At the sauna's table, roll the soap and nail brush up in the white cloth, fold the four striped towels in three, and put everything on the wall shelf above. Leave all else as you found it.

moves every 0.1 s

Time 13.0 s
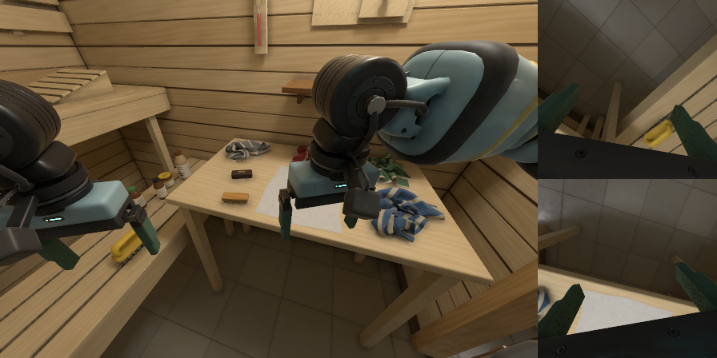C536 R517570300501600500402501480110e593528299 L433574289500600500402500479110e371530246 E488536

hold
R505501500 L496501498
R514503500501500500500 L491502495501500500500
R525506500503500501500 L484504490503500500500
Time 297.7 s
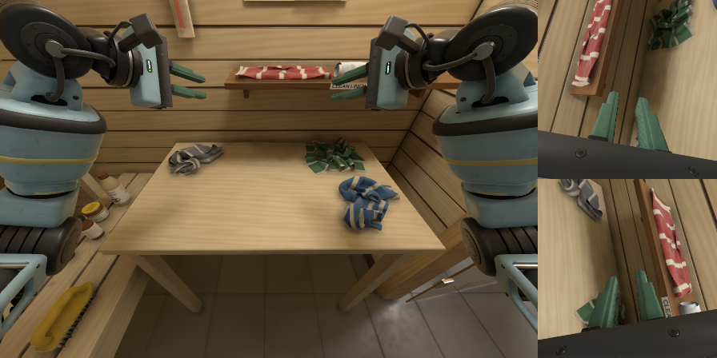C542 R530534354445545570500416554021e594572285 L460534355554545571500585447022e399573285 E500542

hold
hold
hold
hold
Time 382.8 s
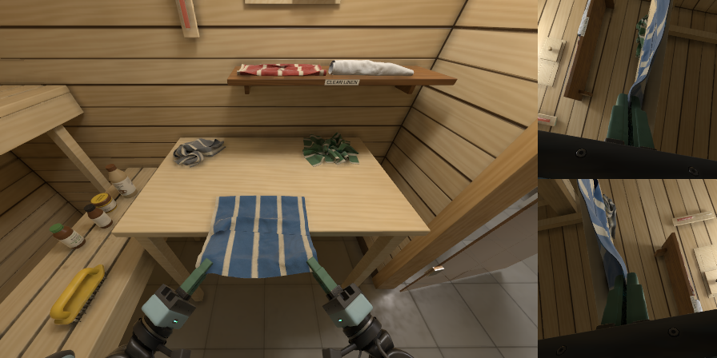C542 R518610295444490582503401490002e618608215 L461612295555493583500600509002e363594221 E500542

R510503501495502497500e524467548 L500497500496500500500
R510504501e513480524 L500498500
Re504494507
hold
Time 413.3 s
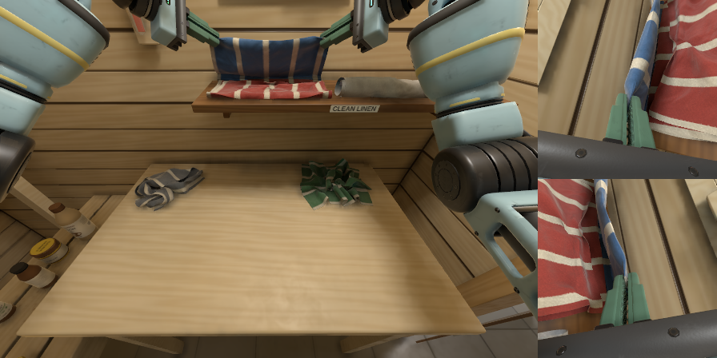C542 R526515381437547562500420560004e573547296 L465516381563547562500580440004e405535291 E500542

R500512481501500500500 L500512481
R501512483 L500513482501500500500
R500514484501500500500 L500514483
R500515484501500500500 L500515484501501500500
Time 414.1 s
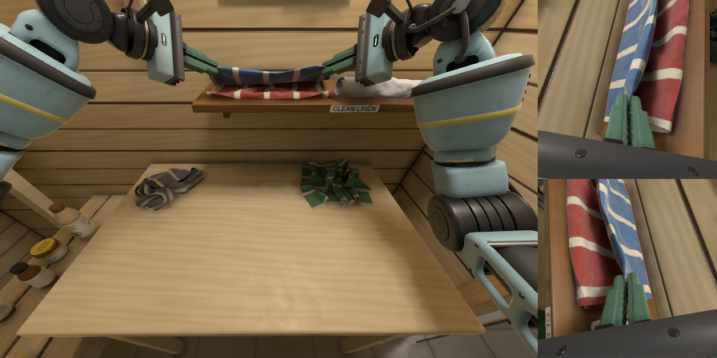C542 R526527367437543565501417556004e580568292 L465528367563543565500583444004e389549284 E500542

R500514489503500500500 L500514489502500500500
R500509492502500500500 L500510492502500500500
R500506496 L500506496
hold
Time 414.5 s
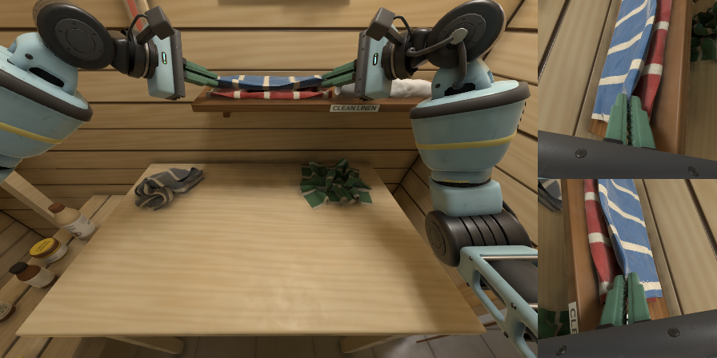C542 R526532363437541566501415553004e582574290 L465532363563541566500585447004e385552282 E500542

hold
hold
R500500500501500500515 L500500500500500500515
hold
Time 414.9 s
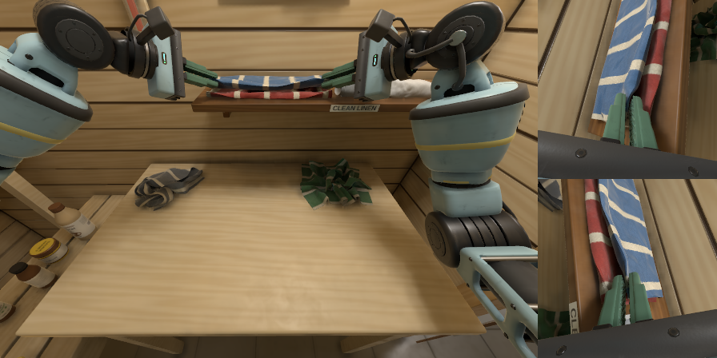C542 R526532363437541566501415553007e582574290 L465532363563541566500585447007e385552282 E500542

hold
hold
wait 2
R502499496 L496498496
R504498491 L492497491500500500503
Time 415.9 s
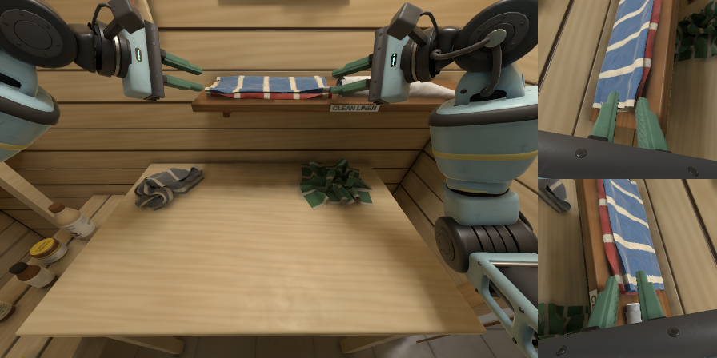C542 R530530354437540567501415552024e586576288 L459529354563541566500585447022e379552277 E500542

R505499478e505505496 L492499481
R506500478e505507495 L493500481500500500505
R505500478e506506495 L494500482
R504500478500499499503e507504495 L496500483
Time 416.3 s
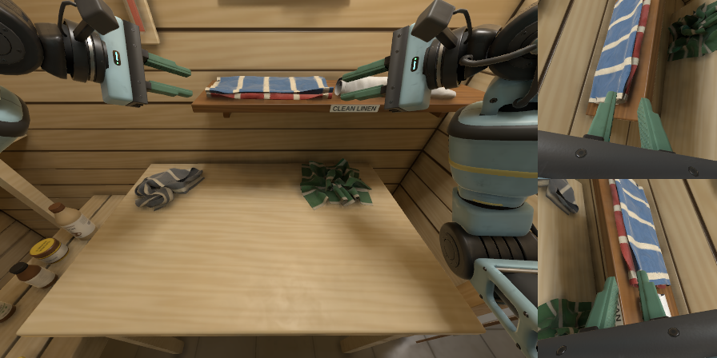C542 R532530344437541566501415553027e588578286 L456529346563541566500585447027e374553272 E500542

R503500481e504503497 L498500486
R503500487500500500500e505503497 L499500489
R501500494e503501499
R500500498
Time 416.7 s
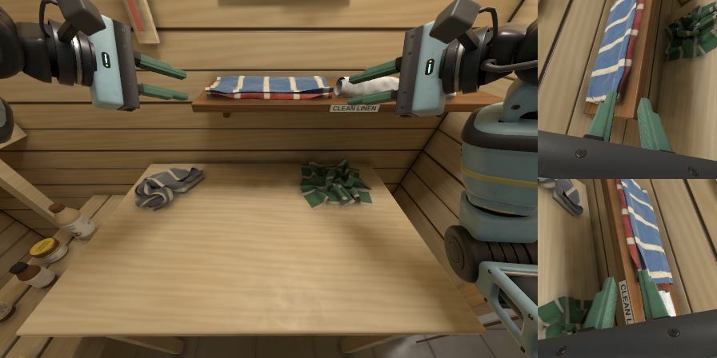C542 R533530339437541566501415553027e590579285 L456529343563541566500585447027e371552270 E500542

L500500500
hold
B499500500
B492502500
B479506500
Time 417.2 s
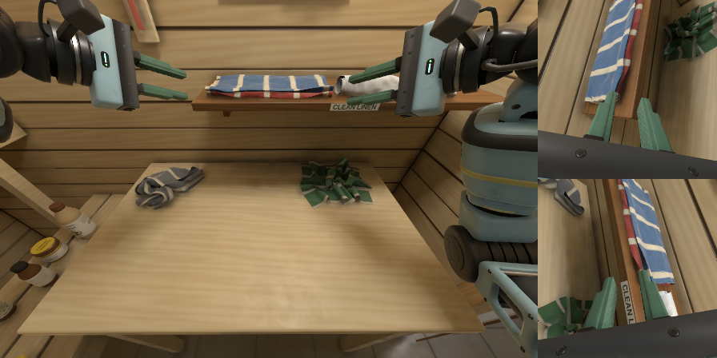C542 R533531339437541566501415553027e590579284 L456530342563542566500584447027e371552270 E500542

B464509500
B452512500
B445514499
B443515499
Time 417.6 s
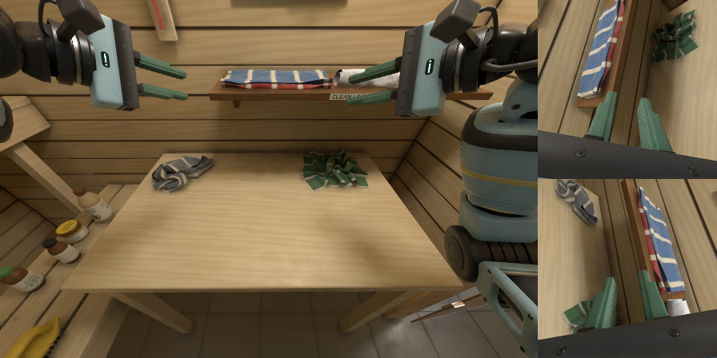C542 R533530339437541566501415553027e591579288 L456529342563541566500585447027e372552273 E500542

B446514500
B453512500
B463509500
B477506500
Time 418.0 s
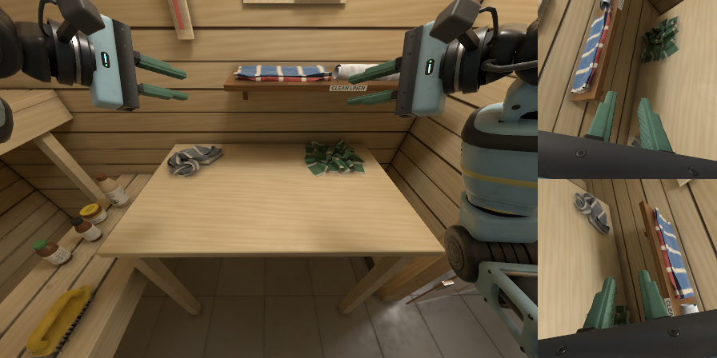C542 R533530339437541566501415552027e591580287 L456529342563541566500585447027e372553272 E500542

hold
hold
hold
hold
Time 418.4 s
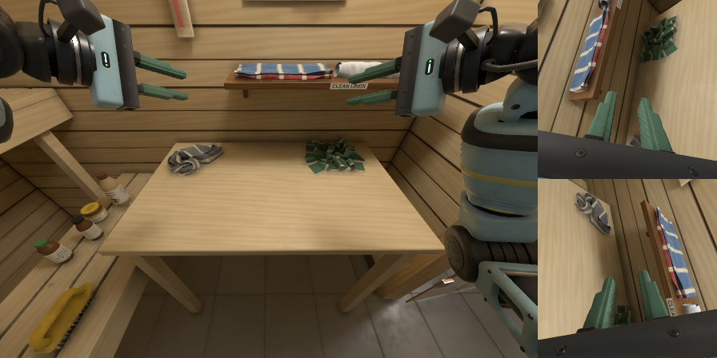C542 R533530339437541566501415553027e590579284 L456529342563541566500585447027e371552269 E500542

hold
L499499499
hold
hold
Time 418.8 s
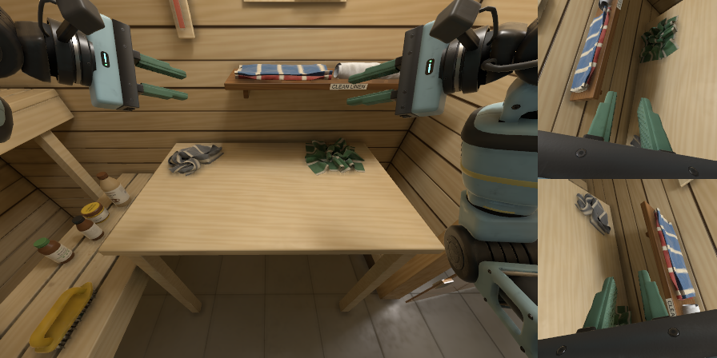C542 R533530339437541566501415553027e590579284 L456529342563541566500585447027e371552270 E500542

hold
R500500500
R503502501498503501500
R506506503496505503500
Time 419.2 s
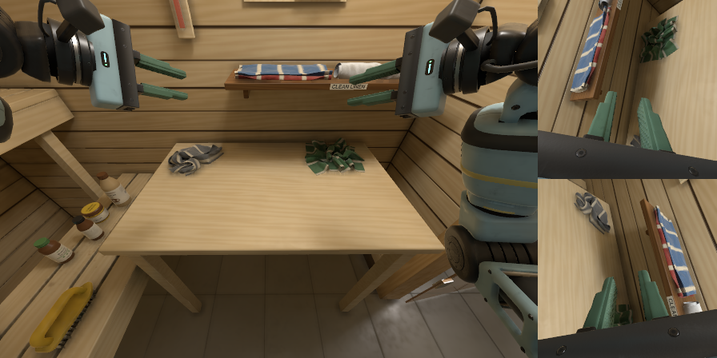C542 R534531340438541567503416554027e590579284 L456529342563541566500585447027e371552270 E500542

R509509505494508505500
R512512507493511506500
R512514508492512507500
R512516509492512507500
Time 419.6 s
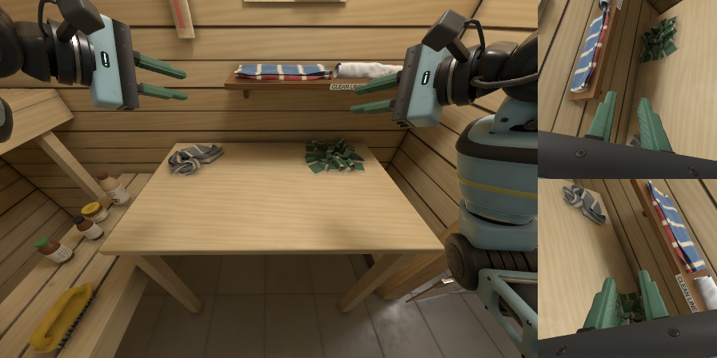C542 R538536343445543572520423561027e591583283 L456529342563541566500585447027e371552270 E500542

R511517510492512507500
R510517510492512506500
R509518511492512506500e494510497
R509520512491512507503
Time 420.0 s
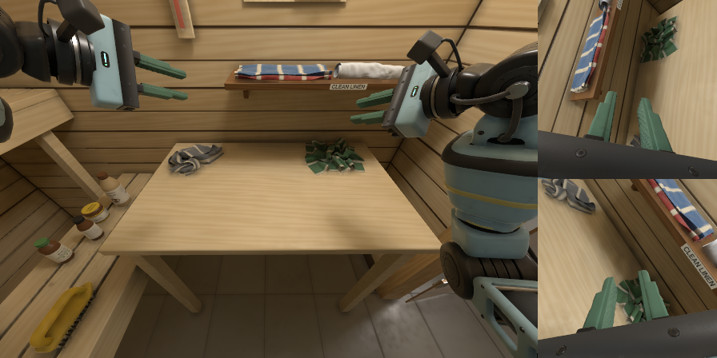C542 R543544347454547575538434565027e590587281 L456529343563541566500585447027e371553270 E500542

R508521512491512507500
R508521512492513506500
R507521512492512506500e501506496
R506522513492512507500e506504495
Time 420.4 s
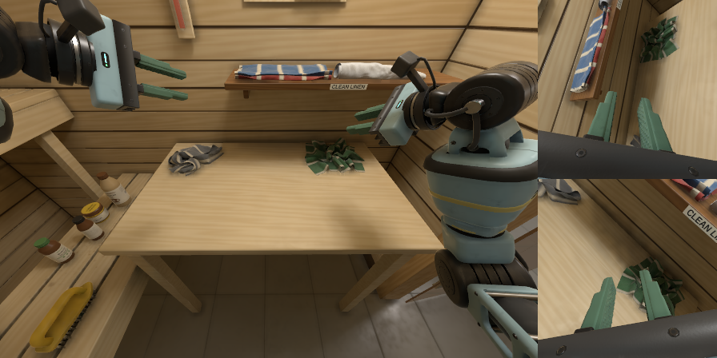C542 R546553353463553576556447564030e589590279 L456529342563541566500585447027e371552270 E500542

R506523514492512507500
R505524514492512507500
R504524514492512507500
R504525514492512506500e497504499
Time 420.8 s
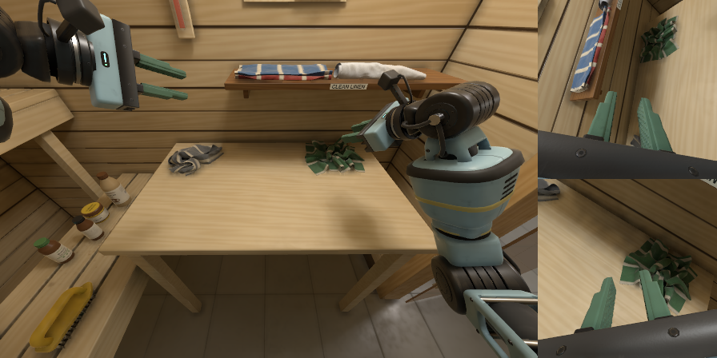C542 R548563359471558576572461558030e588593278 L456529342563541566500585447027e371552270 E500542

R504525514492512506500e497503499
R504525515492512507500e499501500
R502526515492512507500e501499500
R502526515492512507500e499499501
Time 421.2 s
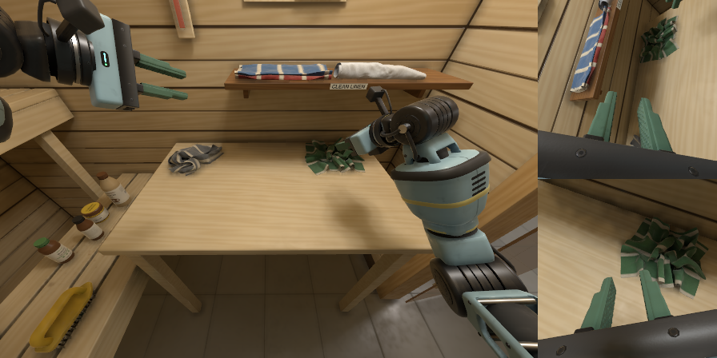C542 R549575365478565573585476547030e588594278 L456529342563541566500585447027e371552270 E500542

R502526515492512506500e500497502
R501527516492511506500e498497503
R500528517494507506500
R498529517495503505500
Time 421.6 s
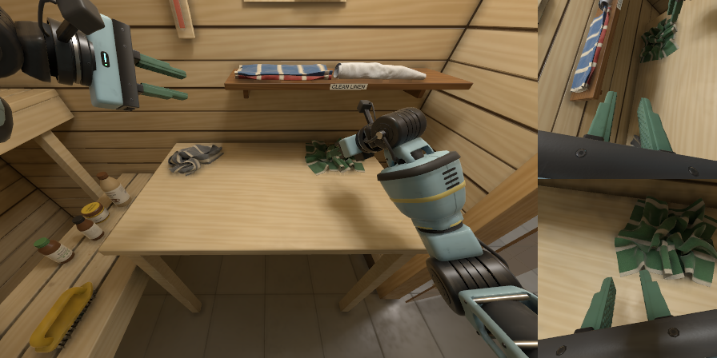C542 R550587373481571568592488538030e587593279 L456529342563541566500585447027e371552270 E500542

R497532518496501504500
R496533520496500504500
R495535521496500504500
R494533522497500504500
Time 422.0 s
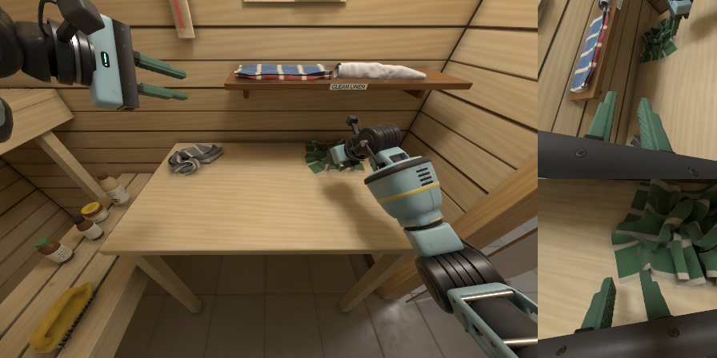C542 R548601381477574564593496538030e582594280 L456529342563541566500585447027e371552270 E500542

R495528518498500503500
R496520513498500503500
R498510507
hold
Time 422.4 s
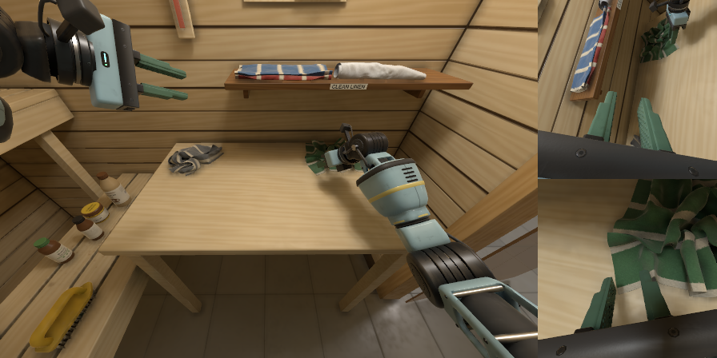C542 R546608386475574562593500538030e578593282 L456529342563541566500585447027e371552270 E500542

hold
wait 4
R500500501
hold
hold
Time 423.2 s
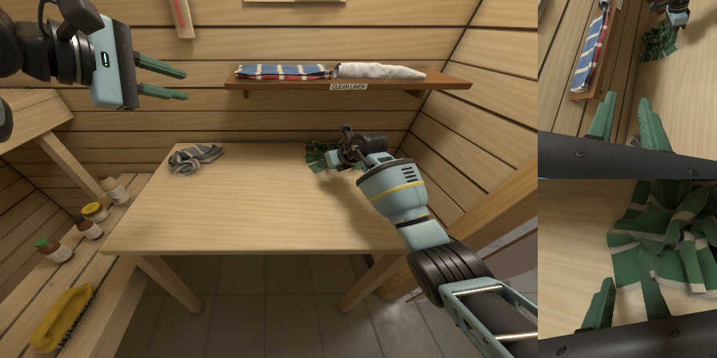C542 R546608387475574562593500538030e578593282 L456529342563541566500585447027e371552270 E500542

hold
R499502501
R499504502
R498507504500499500500
R497508505
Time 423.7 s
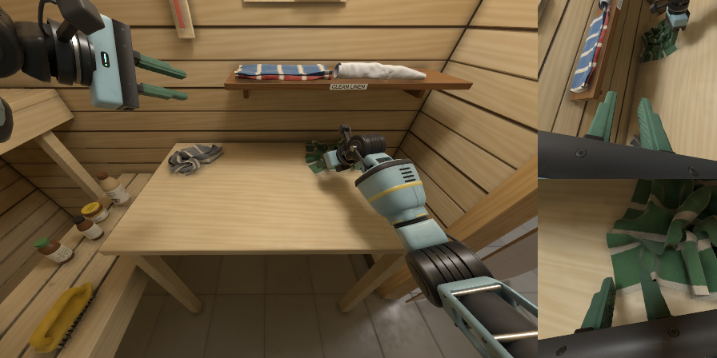C542 R546610388474574562592500538030e578592282 L456529342563541566500585447027e371552270 E500542

R496509505500499500500
R497509505
R497509506500499500500
R497509506500499500500
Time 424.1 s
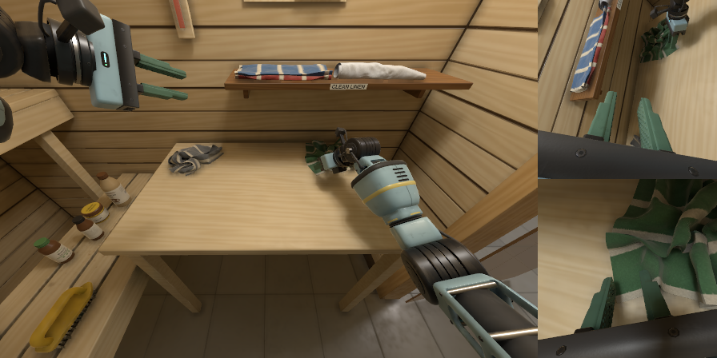C542 R544614390473574561592500540030e576592283 L456529342563541566500585447027e371552270 E500542

R497507504500499500500
R498505503
hold
hold
